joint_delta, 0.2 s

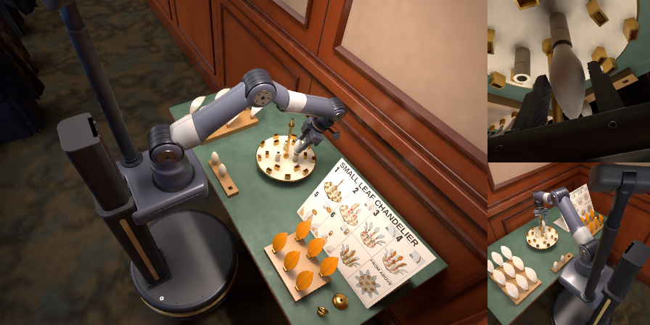R joints 14 66 46 6 96 13, 572 -100 131, -42 21 -88, -46 -89 0, 42. Torso joints 559. Base. Camera -55 -752 1096, 31 55 -78, 88 -48 1

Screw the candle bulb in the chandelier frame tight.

R459504491405510312500
